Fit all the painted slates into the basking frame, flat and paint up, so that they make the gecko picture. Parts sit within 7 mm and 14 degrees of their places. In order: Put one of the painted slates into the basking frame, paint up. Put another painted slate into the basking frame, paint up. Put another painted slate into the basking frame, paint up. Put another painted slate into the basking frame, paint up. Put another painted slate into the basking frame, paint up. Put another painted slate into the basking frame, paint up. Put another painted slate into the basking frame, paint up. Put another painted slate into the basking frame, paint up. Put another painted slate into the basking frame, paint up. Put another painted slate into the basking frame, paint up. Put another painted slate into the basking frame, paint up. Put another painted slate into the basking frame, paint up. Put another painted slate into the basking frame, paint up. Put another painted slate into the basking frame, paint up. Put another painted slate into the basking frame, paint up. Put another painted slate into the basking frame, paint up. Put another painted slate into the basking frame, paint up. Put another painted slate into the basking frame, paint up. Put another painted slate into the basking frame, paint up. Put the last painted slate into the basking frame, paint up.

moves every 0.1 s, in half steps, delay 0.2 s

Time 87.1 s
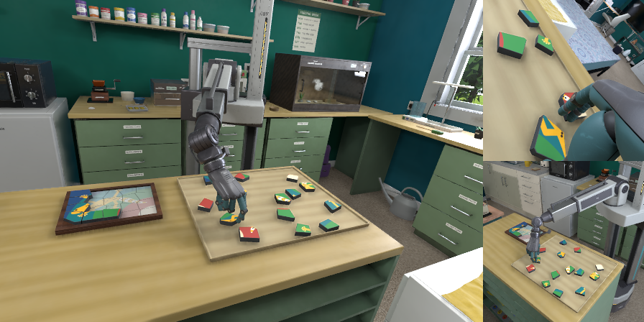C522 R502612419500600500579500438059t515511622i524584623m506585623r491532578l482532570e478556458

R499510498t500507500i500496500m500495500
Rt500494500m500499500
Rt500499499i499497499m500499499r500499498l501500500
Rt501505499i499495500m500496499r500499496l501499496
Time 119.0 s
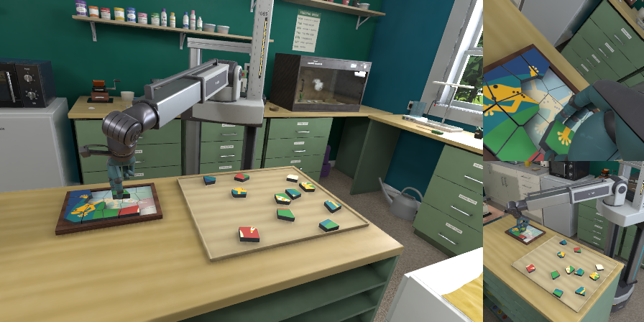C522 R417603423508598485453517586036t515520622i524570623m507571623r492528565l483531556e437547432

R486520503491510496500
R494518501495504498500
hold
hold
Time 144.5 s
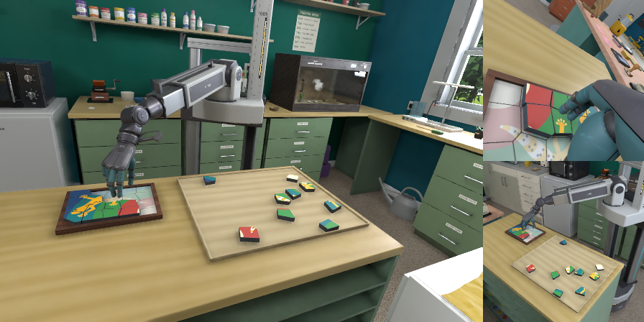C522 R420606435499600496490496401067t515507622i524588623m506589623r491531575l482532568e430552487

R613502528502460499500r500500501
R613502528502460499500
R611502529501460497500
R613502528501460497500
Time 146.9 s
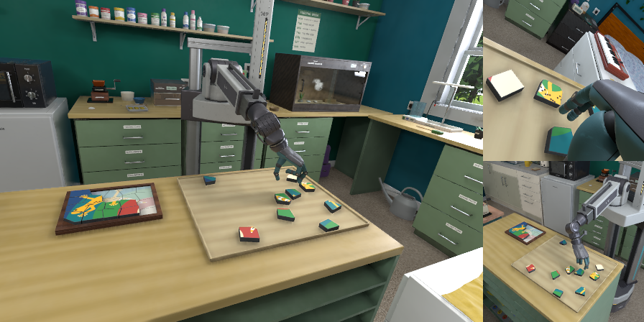C522 R558606475499600500600501503067t515507622i524588623m506588623r491532578l482533570e521550493

R558508519501478497500
R545514517502484499500
R526518511500490500500
R511520503
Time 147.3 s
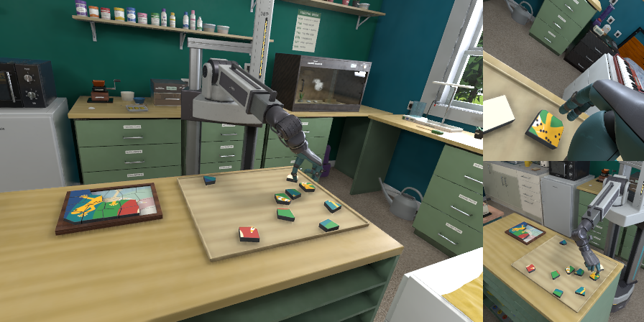C522 R574607481499600500597501523067t515507622i524588623m506588623r491532578l482533570e535551492

R502514499499498498500
hold
hold
hold
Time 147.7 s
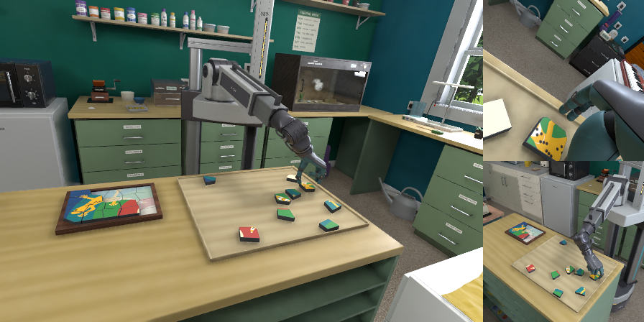C522 R577610482499600500596501528067t515507622i524588623m506588623r491532578l482533570e539554492

R499512503502500499500t500502500i500493500m500497500
R498526505504500498500t500505500i500490500m500493500
R499528503t500508500i500488500m500490500
R498518501t500510500i500494500m500489500
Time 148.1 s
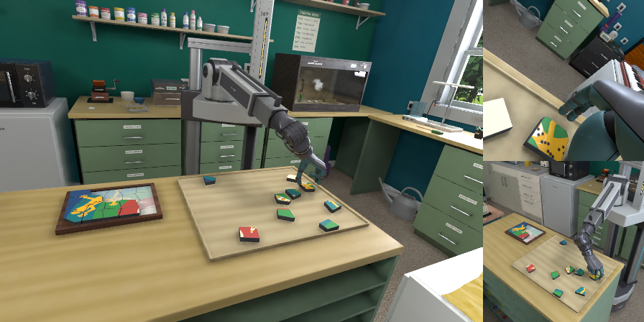C522 R578612483500600500596500528063t515508622i524584623m506586623r491532578l482533570e539555492

R499508498t500508500i500495500m500495500
Rt500507500m500496500
Rt500496500i500499500
Rt500501500i499497500m500496499r500499497l501499499
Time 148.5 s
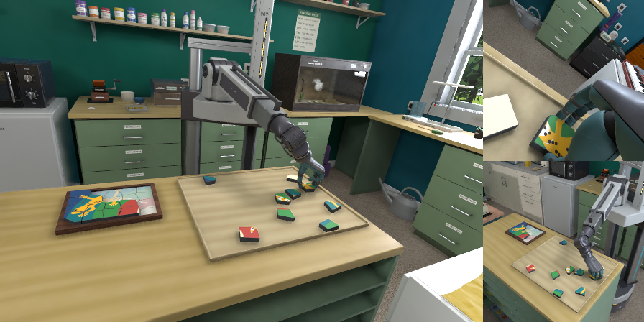C522 R578615483500600501596499528044t515517622i524576623m506576623r491532578l482533570e539559492

R497502499t500506499i499495500m500494499r500499496l501499496
Rt501509499m500495499r500499496l502499496
Rt501511498i500493499m500492498r500499496l502499496
R499496498t501511498i500492499m500491498r500499496l502500496
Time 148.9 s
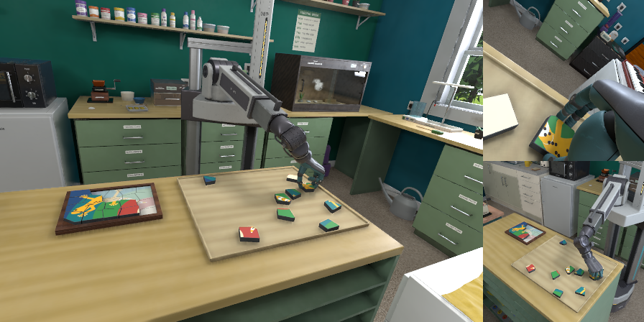C522 R578616483500600501596499528043t515516622i523574623m506574623r492531576l482532568e539559492

R497476499t501511498r500499496l501499496
R491454496498502501500t501513498r500499496l501499496
R464444488498508501500m499493499r500499496l501500496
R432446480500516500500r500499496
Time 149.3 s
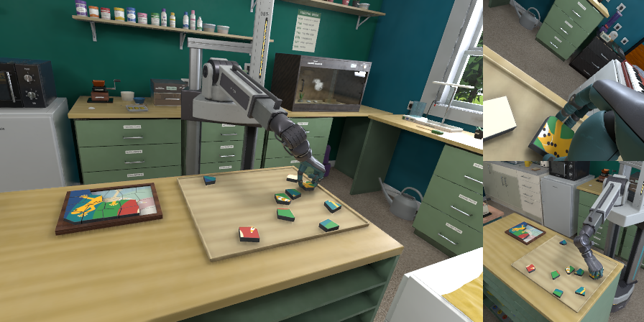C522 R578613483500600501596500528042t515515622i524573623m507572623r492530571l483530562e539558492

R408464472500522500500r500499496l500500498
R394484468500524500500r500500496l500500498
R388494465500526500500
R386498466501526502500r500500496
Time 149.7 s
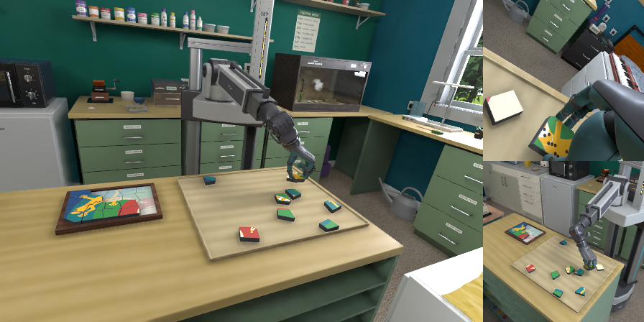C522 R563604479500600500599500516042t515515622i524573623m506572623r492529567l483530558e528549493

R386500466501526502500
R388500465501526502500
R388500465498526501500
R387500467499526503500
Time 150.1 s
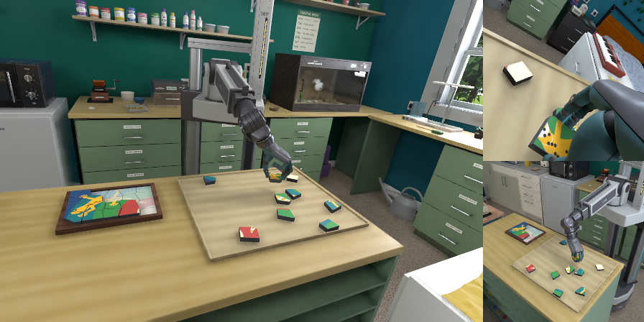C522 R540603472500600500600500498042t515515622i524573623m506572623r492529565l483530557e508548493

R387502467501526502500
R386502466501526502500
R388500465500526500500
R388500465498526501500
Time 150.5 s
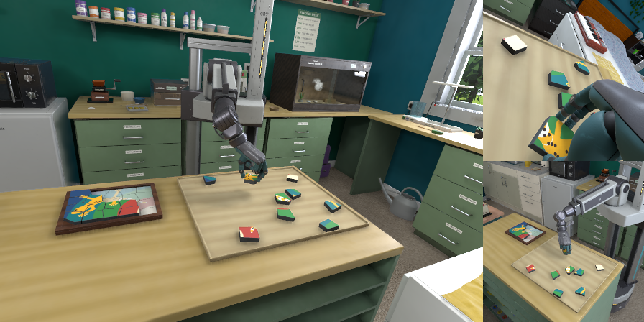C522 R517603466500600500598500479042t515515622i524573623m506572623r492529564l483530556e489548492

R388502465499526503500
R388502465501526502500
R385500464501528502500
R386500466499528503500
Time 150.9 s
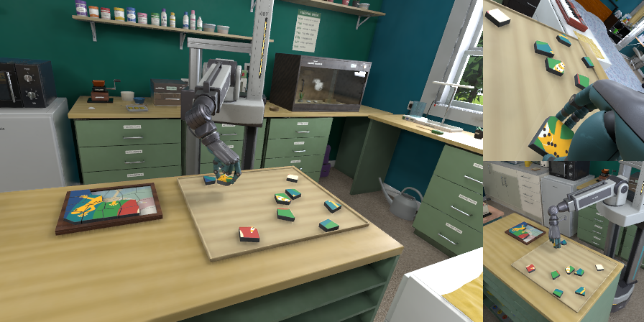C522 R494603459500600500592500461042t515515622i524573623m506572623r492529564l483530556e471548491

R388500465499526503500
R388502465501526502500
R387502463501526502500
R387500463498526501500
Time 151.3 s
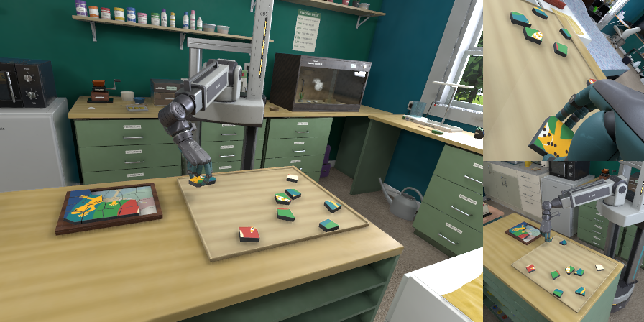C522 R471603453500600500583500444042t515515622i524573623m506572623r492529564l483530556e454548489

R388500465498526501500
R386500466500526500500
R386502466496526497500
R389502466489526492500
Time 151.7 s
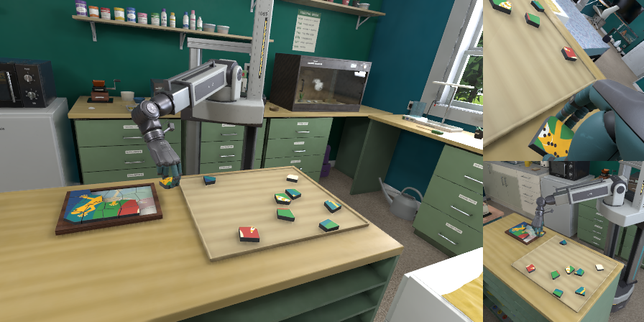C522 R447603446501600500571499430042t515515622i524573623m506572623r492529564l483530556e437549486

R395502470484526491500
R402500473483524489500
R414500476484520491500
R425504479485518492500
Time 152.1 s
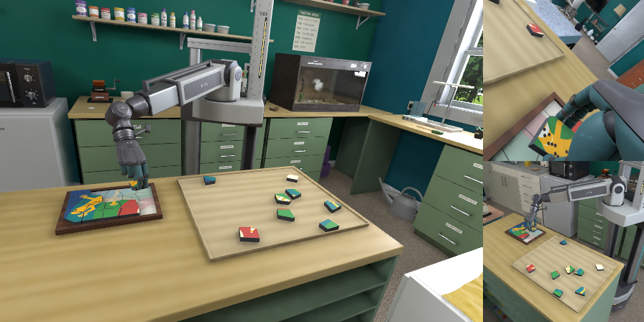C522 R425603439506599492557489418042t515515622i524573623m506572623r492529564l483530556e418551485

R440510482487514493500
R454514486490512494500t500514498m500493498
R471518493492508498500
R487520498
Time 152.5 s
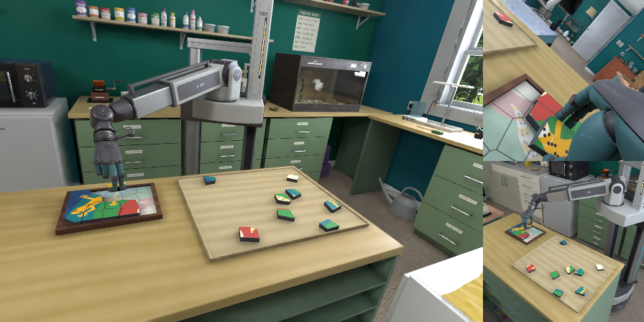C522 R410604435511597481546478414042t515515622i524573623m506572623r492529564l483530556e404556487

R497514499497500499500
hold
R502500499500500500500
hold
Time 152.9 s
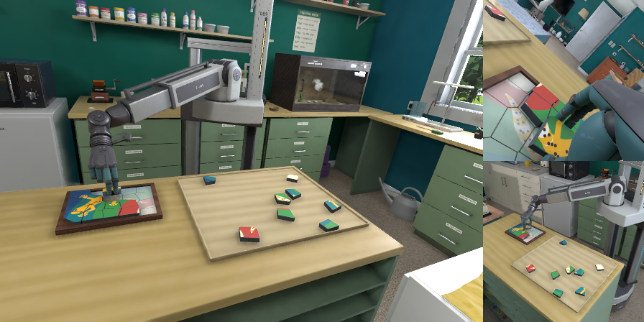C522 R408608435512597477544474414042t515515622i524572623m506572623r492529564l483530556e401560488

hold
R503502496503502501500
R504504495503504501500
R504508498
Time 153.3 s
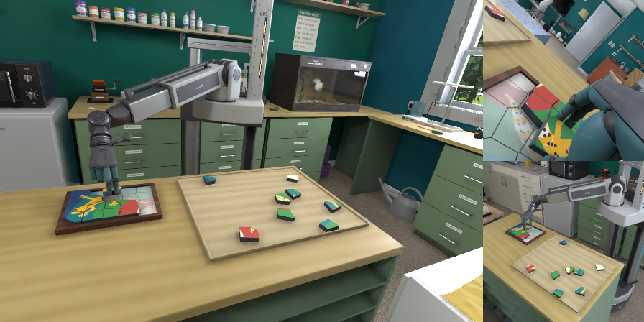C522 R408608435512597477544475414042t515515622i524572623m506572623r492529564l483530556e401560488

R502510499
R500510500
R499510498
R499512498
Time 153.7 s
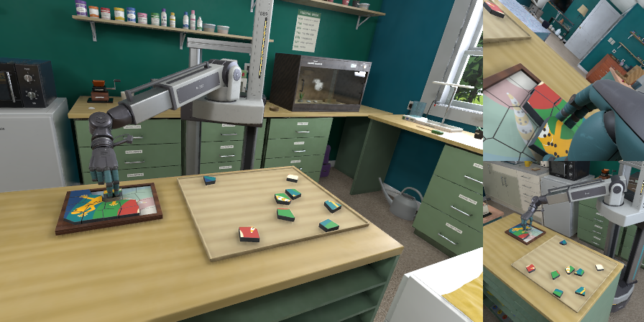C522 R408609434511597478542475413042t515515622i524572623m506572623r492529564l483530556e402561487

R501512497
R502508495
R500504491
R500502491
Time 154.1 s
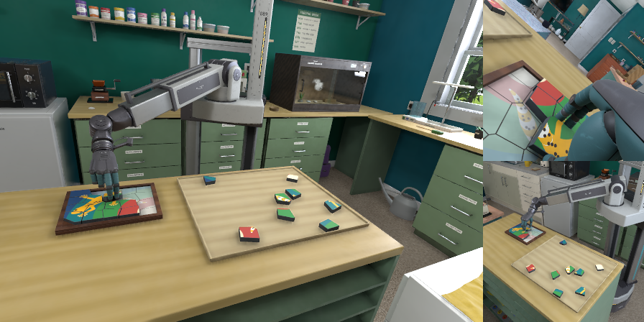C522 R408612434511597478542475413042t515515622i524572623m506572623r492529564l483530556e402563487

hold
R501500497
hold
hold
Rt501513498
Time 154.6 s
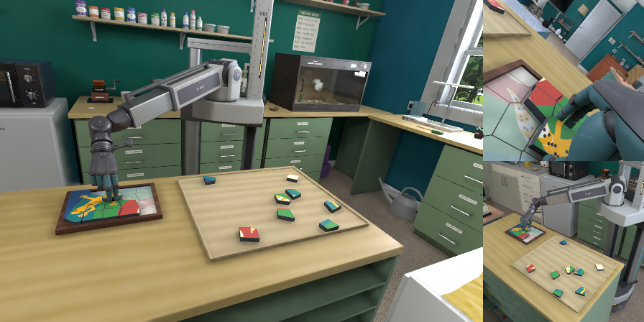C522 R408612433511597478542476413042t515515622i524572623m506572623r492529564l483530556e402564486

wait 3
R500504500t501507499i499497500m500497499r500500499
Rt500501500i500501500m500501500r500500501l500500501
Rt500499500r499500500l500500499
Rr500500499l501500500
Rt500499500i500501500m500501500r500500499l501500500
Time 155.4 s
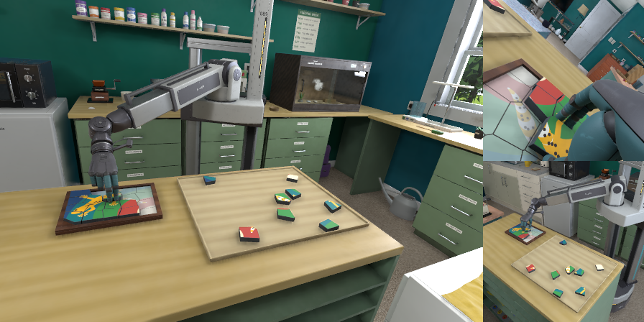C522 R408613433511597478542475413044t515515622i524574623m506574624r492529565l483530557e402564486

Rt500498500
Rt500495500i500505500m500505500r500500501l500500501
R500494500501500502500t500493499i500509500m500511499r499501505l500500502
R503478501504498503500i500509500r499501506l500500507
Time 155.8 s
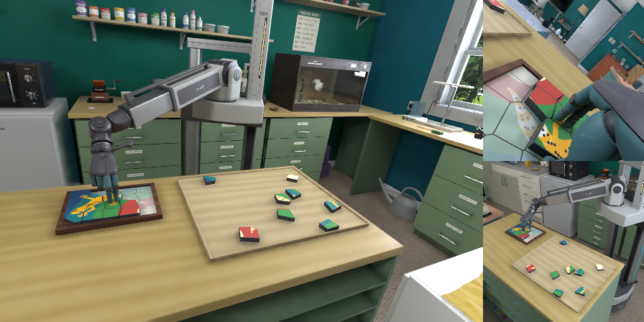C522 R408613433511597478542476413047t515513622i524575623m506575624r492528565l483530556e402564486

R512464505506496503500t500499500l500500508
R532466517513486507500t500502500r500501503l499501509
R553478531516474509500t500503500r500501503
R563490537517468511500t500502500r500501503l500501505
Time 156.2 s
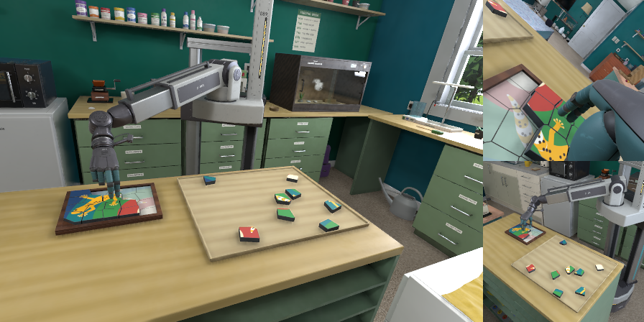C522 R410608434509598481545479413062t515507622i524584623m506585623r491530572l483530563e403560486

R566496539517468511500r500501503l500502504
R567500541516466512500r500501503l500501502
R568500543515466510500l500501502
R572500545508464507500
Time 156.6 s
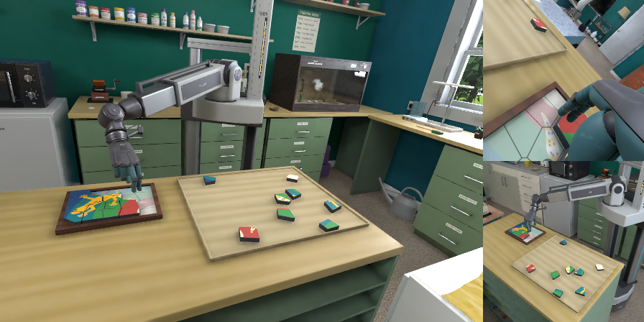C522 R423606442504600495564494423060t515510622i524585623m506586623r492531576l482532569e412553485

R573500547504462503500
R577500550502460499500
R575500551501462497500
R578500551501462497500
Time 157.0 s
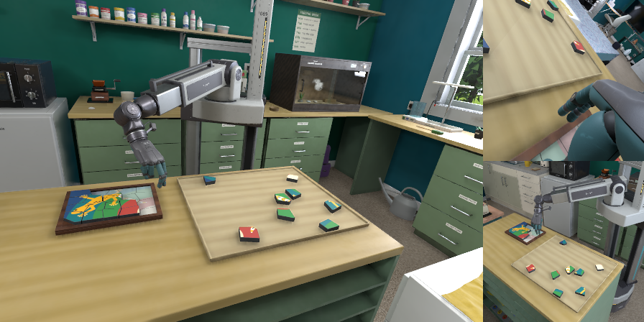C522 R438606452499600500582501442060t515510622i524585623m506586623r492532578l482532570e424551487

R578500551502460499500
R577502550502460499500
R577502550502462499500
R575500551501462497500
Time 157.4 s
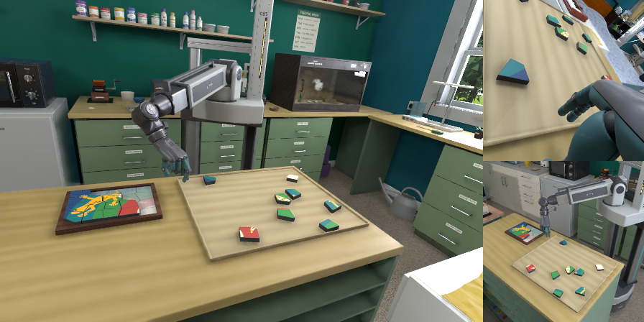C522 R454606463499600500595501468060t515510622i524585623m506586623r492532578l482532570e435550491

R575500551501462497500
R570500546501464497500
R563502541502468499500
R552508533502474499500
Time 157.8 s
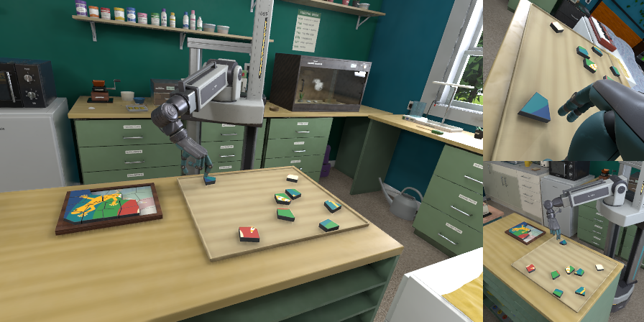C522 R470606474499600500600501494060t515510622i524585623m506586623r492532578l482532570e448550495

R538516525502480499500
R523520513499488498500
R509520504499494498500
R502514499
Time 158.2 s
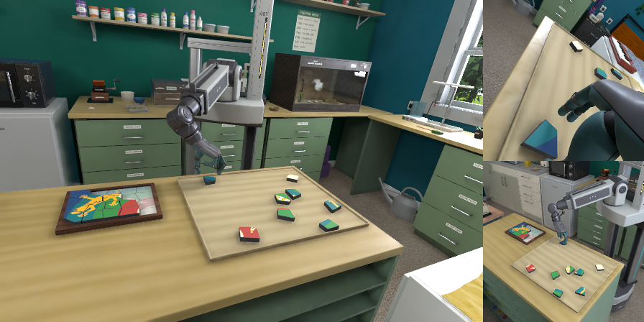C522 R480608480499600500599501512060t515510622i524585623m506586623r492532578l482532570e458551497

R499506498
hold
hold
hold
R498516501t500501500i500498500m500498500
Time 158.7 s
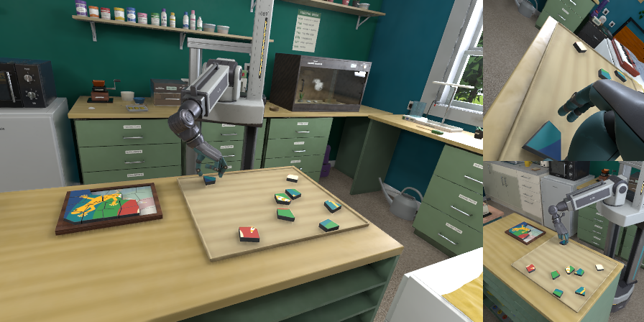C522 R481610481500600500599500513060t515510622i524585623m506586623r492532578l482532570e459554497

R499530503502502499500t500504500i500494500m500495500
R499530503t500508500i500491500m500492500
R500518500t500510500i500490500m500490500
R499510498t500508500i500495500m500495500
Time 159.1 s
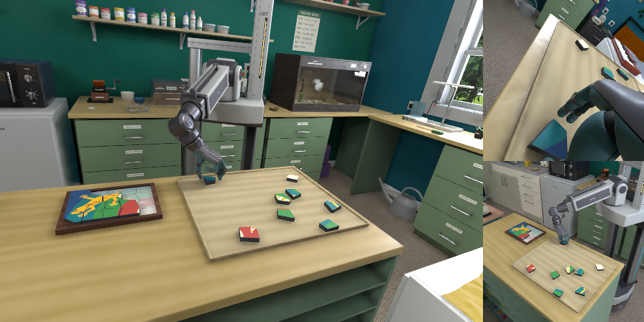C522 R481614481500600500599500512054t515513622i524581623m506582623r492532578l482532570e459556497

R499504498t500506500i500496500m500495500
Rt500496500i500498500m500499500
Rt501500499i499495499m500498499r500499498l501500499
Rt501506498i499493499m500496499r500499496l502499496
Rt501509498
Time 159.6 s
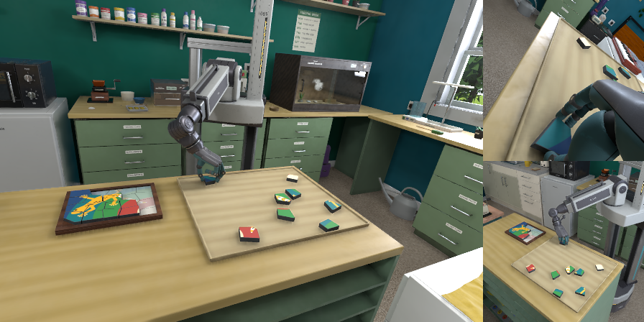C522 R481616481500600500599500512041t515518622i524575623m506574623r492532578l482532570e459558497

Rt501511498i500492499m500495499r500499496l502499496
R499496498m500495499r500499496l502500496
R499478498t501511498r500499496l501500496
R494456497500502500500r500499496l501499496
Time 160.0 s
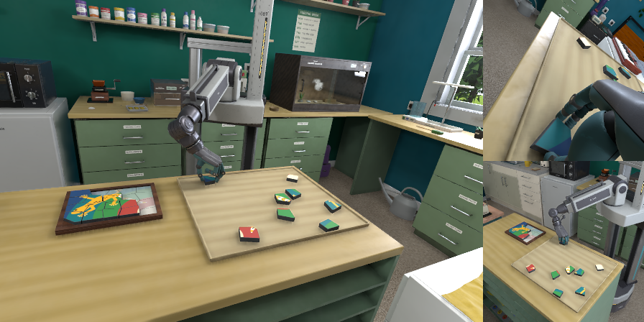C522 R481616481500600500599500512039t515518621i524573623m506571622r492531574l483531566e459558497

R470446487500512500500r500499496l500499496
R446448475500526500500r500499496l500500497
R429466465500534500500r500499496
R420484461501538502500r500500496l500501499
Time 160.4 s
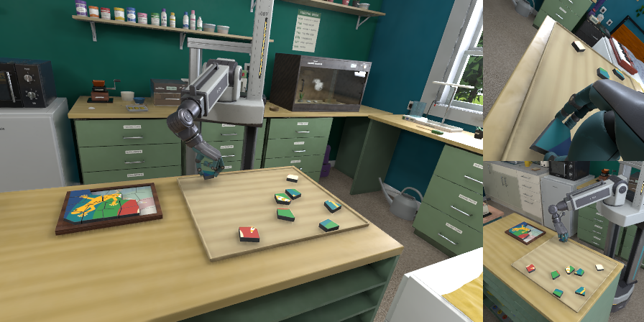C522 R478608480500600500600500509039t515518622i524572623m506571622r492529570l484530560e457552498

R419496459501538502500
R419500459500538500500
R417502460498538501500r500500497l501500500
R417502460499540503500
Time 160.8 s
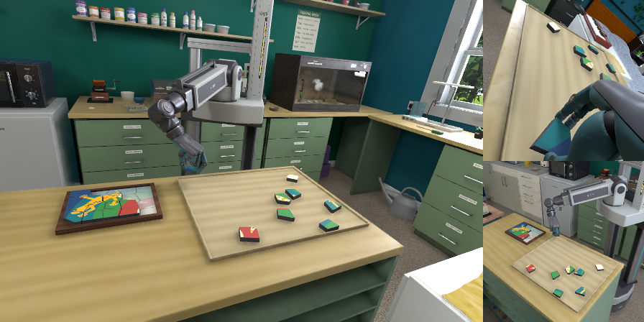C522 R463604473500600500599500483039t515518622i524572623m506571622r492529566l483531557e444549497

R419502459501540502500
R420502461500538500500
R417500460498538501500
R419500459499538503500
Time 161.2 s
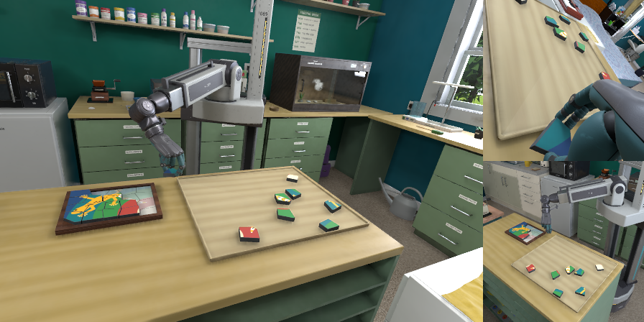C522 R446604465500600501590500456039t515518622i524572623m506571622r492529565l483531557e430549495

R419500459499540503500
R420502461499540503500
R420502461499538503500
R419500459500538500500
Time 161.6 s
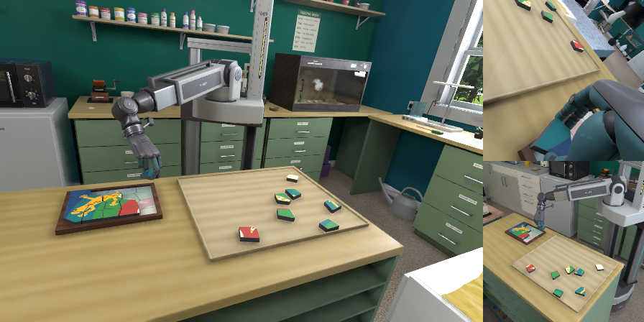C522 R429604458500600500574500433039t515518622i524572623m506571622r492529565l483531557e419549494

R419500459500540500500
R420502461498540501500
R424502464493536499500
R430502467487534498500
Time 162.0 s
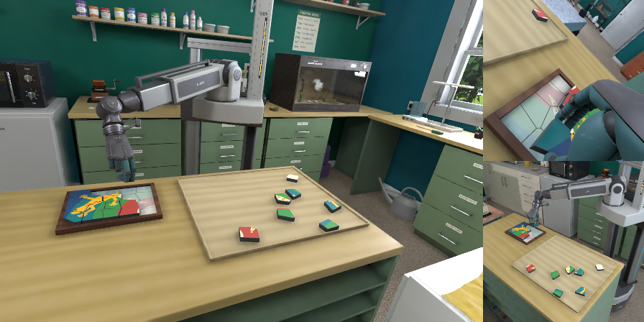C522 R412604450501600500553500415039t515518622i524572623m506571622r492529565l483531557e408550491

R443510474486528496500
R457516480489522497500
R475520486493512499500
R489520492494506501500
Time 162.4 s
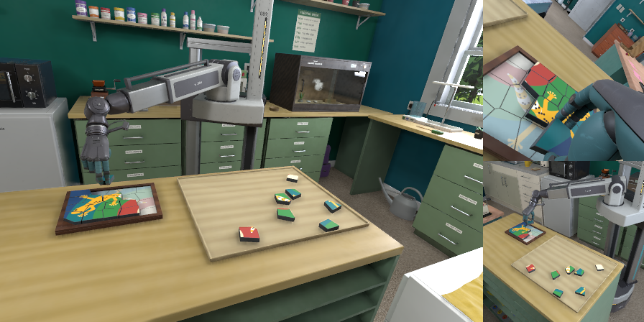C522 R397604443503600493531493405039t515518622i524572623m506571622r492529565l483531557e399552491

R499514498
R500506500
hold
hold
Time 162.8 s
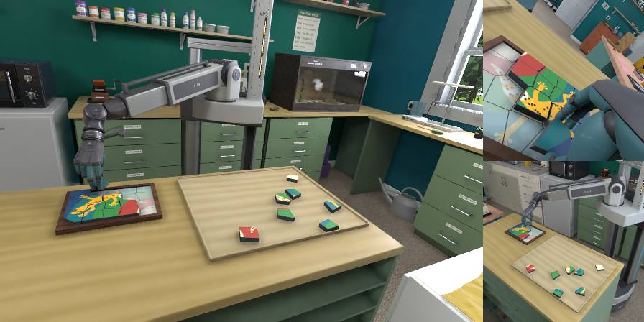C522 R394608441503599489525488404039t515518622i524572623m506571622r492529565l483531557e397556491

hold
R502504499501502502500
R502510499501504502500
R501512497501504502500
R501512497501504502500
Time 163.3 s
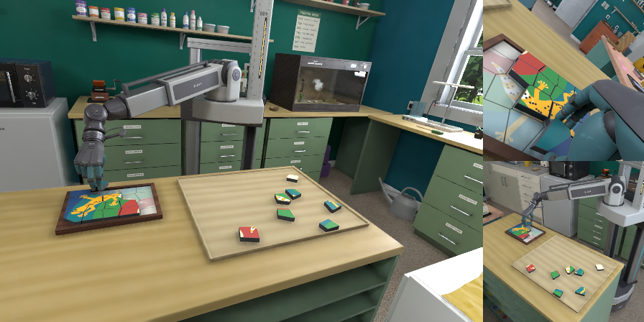C522 R394609442502599489525489404039t515518622i524572623m506571622r492529565l483531557e398557492

R502510499501506502500
R501508497
R499504494
R497502495497500499500
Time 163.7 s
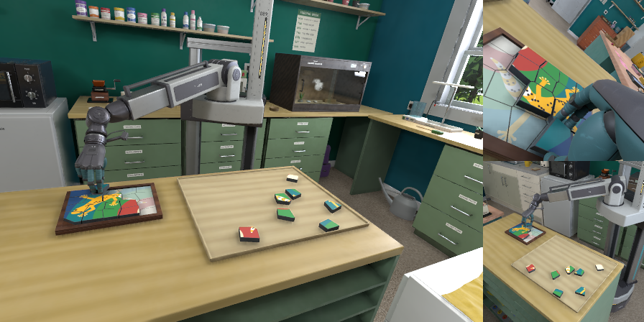C522 R394611442501599489521490403039t515518622i524572623m506571622r492529565l483531557e399558492

R498500496493500499500
R500502500493500499500t502511498i498492499m500495498
R501502502
R501502502
